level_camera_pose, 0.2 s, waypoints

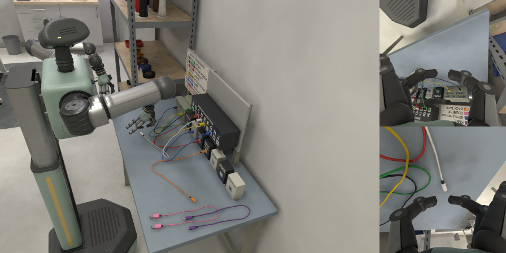R -200 946 1269, -19 97 16, -83 -7 -55, 19, tips 0 -19 129, 23 103 129, 0 17 130, -23 103 129. L -444 866 1488, 36 92 -14, 15 9 98, 18, tips 0 19 129, 23 -101 131, 0 -17 130, -23 -96 135. Base. Camera 1020, 4 59 81, 100 -8 0
R450737567481597516417493445019t500500500i500500500m500500500r500500500 L389716622536592486515509598018t500500500i500500500m500500500r500500500 B500500500

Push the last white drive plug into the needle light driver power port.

R449744568478597514425493434019m500501500 Lt500499499i500497497r500495496
